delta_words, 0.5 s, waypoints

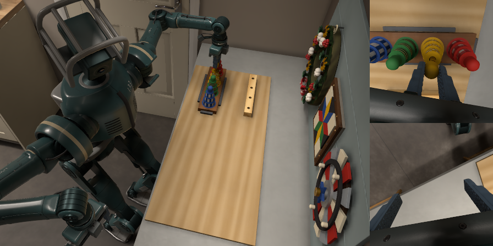R -257 881 300, 0 100 0, 47 0 88, 110. L 156 961 1146, 0 100 0, 44 1 90, 23. Base. Camera 1121, 0 78 63, 100 0 0

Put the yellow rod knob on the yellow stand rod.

R away 1 tipaway 0 L down 5 away 3 tipaway 0 close 23
